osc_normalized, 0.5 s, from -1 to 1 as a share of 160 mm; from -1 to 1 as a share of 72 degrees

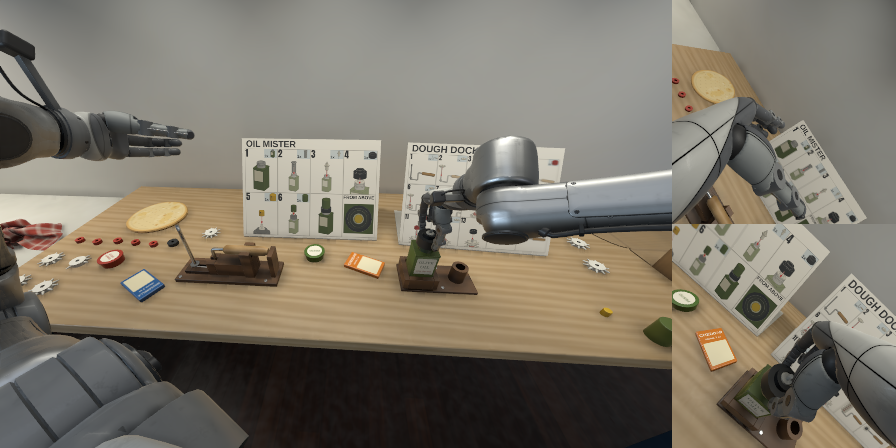R 605 89 143, -1 0 -100, 79 61 -1, 29, tips 13 18 134, 17 79 135, 7 49 68, -11 46 61. L 378 544 358, 91 -32 -25, -24 -92 32, 104, tips 9 10 133, 25 -112 135, 6 -113 135, -11 -113 131. Base. Camera 129 47 493, 69 42 -59, 52 -86 0

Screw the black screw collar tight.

[0.005, 0.001, -0.003, -0.002, -0.006, -0.804, 0.73, 0.000, 0.000, 0.000, 0.000, 0.000, 0.000, 0.000, 0.000, 0.000, 0.000, 0.000, 0.000, -0.003, 0.005, -0.001, 0.000, 0.000, 0.000, -1.00, 0.000, 0.000, 0.000, 0.000, 0.000, 0.000, 0.000, 0.000, 0.000, 0.000, 0.000, 0.000, 0.000, 0.000, 0.000]
